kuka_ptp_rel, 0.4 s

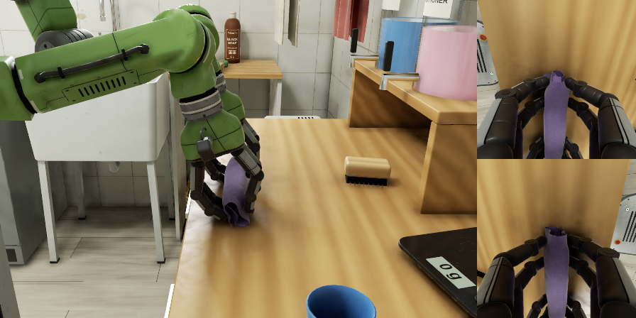R joints -18 -28 48 83 142 105 -17, 461 -96 22, 30 1 -95, -95 -3 -30, 26, tips 19 -21 147, 18 21 147, -18 21 147, -18 -23 147. L joints -28 -14 31 90 135 113 -8, 460 35 22, 29 1 -96, 96 3 29, 20, tips 18 18 146, 18 -18 146, -18 -22 148, -18 23 148. Torso joints 813. Base. Camera 477 -707 338, -2 93 -37, 100 2 1

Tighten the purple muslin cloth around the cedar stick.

R: PTP_REL {A1 1.16, A2 3.98, A3 2.12, A4 -6.37, A5 -2.60, A6 8.84, A7 -5.67}
R: GRIP(25.8)
R: SET_ring({ring_x 0.0, ring_y 1.3, ring_z -0.5})
L: PTP_REL {A1 2.02, A2 3.34, A3 1.78, A4 -5.32, A5 -1.04, A6 8.18, A7 -6.18}
L: GRIP(20.0)
